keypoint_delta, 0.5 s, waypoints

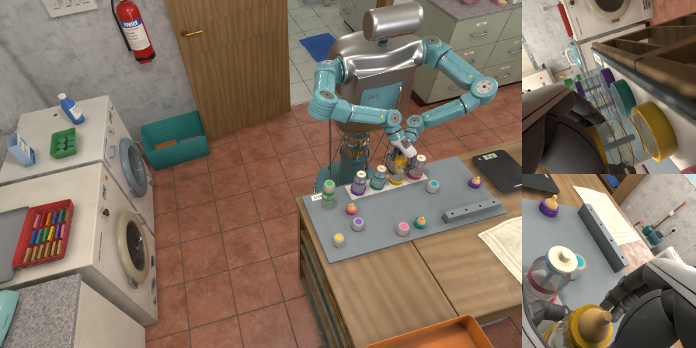R 495 1071 907, 0 100 0, 63 0 -78, 49, tips 15 4 124, 21 69 125, 4 68 125. L 495 1125 912, 6 47 -88, 100 0 7, 37, tips 17 -21 124, 17 -75 125, 3 -70 124. Base. Camera 2063, -7 76 64, 100 9 0

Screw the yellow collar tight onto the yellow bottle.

R500500502528500503473500497t500501500i500490500m500490500 L498498500486501500515501502t501465488i504527492m502510496 B500500500
